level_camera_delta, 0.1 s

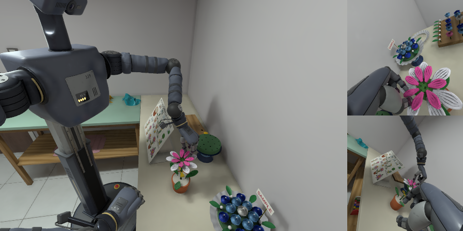R -119 551 295, 16 91 39, 35 -42 84, 18, tips 15 24 124, 15 70 125, 6 44 74, -10 40 66, -22 39 59. L 98 562 555, 4 100 -1, -75 4 66, 5, tips 16 -32 124, 16 -61 126, 6 -44 71, -10 -40 63, -21 -39 57. Base. Camera 802, 2 53 85, 100 -5 0

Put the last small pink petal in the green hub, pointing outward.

R500500500500500500499t500500500i500500500m500500500r500500499l500500500 L500500500500500500495t500497499i500503499m500500499r500500500l500500500 B500500500
